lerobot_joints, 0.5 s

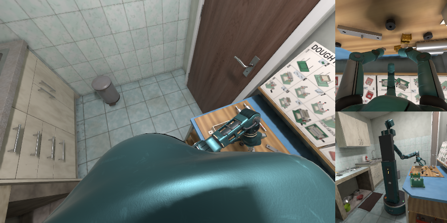R joints 76 27 80 -39 -106 -34, 106 -537 96, -12 -62 -78, 78 -55 31, 39, tips 0 -28 152, 24 14 152, -24 14 152. Torso joints 725. Base. Camera 91 -22 781, 45 -16 -88, -34 -94 0
{"j1.pos": 75.8, "j2.pos": 27.2, "j3.pos": 80.3, "j4.pos": -38.9, "j5.pos": -105.6, "j6.pos": -34.1, "grip.pos": 26, "thumb_x.pos": 0.0, "thumb_y.pos": -28.0, "thumb_z.pos": 152.3, "index_x.pos": 24.0, "index_y.pos": 13.9, "index_z.pos": 152.3, "middle_x.pos": -23.9, "middle_y.pos": 13.8, "middle_z.pos": 152.2, "t1.pos": 724.9, "forward.pos": 0.0, "left.pos": 0.0, "turn_left.pos": 0.0}

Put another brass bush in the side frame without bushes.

{"j1.pos": 72.3, "j2.pos": 38.0, "j3.pos": 57.9, "j4.pos": -37.5, "j5.pos": -100.1, "j6.pos": -22.0, "grip.pos": 26, "thumb_x.pos": 0.0, "thumb_y.pos": -28.1, "thumb_z.pos": 152.3, "index_x.pos": 24.2, "index_y.pos": 13.8, "index_z.pos": 152.2, "middle_x.pos": -23.4, "middle_y.pos": 13.5, "middle_z.pos": 151.5, "t1.pos": 724.9, "forward.pos": 0.2, "left.pos": 0.0, "turn_left.pos": 0.0}
